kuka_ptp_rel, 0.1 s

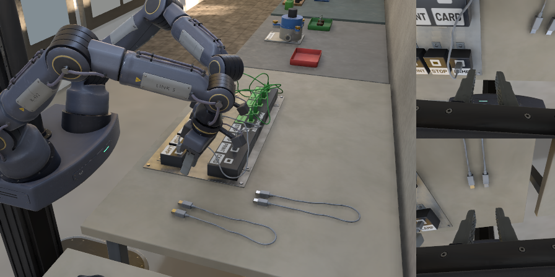R joints -13 53 -1 59 -11 92 23, 530 -110 167, -35 3 -94, -8 -100 0, 30. L joints -12 55 18 64 -23 94 30, 491 45 167, -38 3 -92, -8 -100 1, 30. Torso joints 523. Base. Camera 855 -917 754, -28 82 -50, 95 32 0

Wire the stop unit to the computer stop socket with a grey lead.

R: PTP_REL {A1 0.50, A2 0.79, A3 0.10, A4 -0.11, A5 0.28, A6 -0.12, A7 -0.29}
L: PTP_REL {A1 -0.01, A2 0.05, A3 -0.01, A4 -0.09, A5 -0.01, A6 0.04, A7 -0.02}
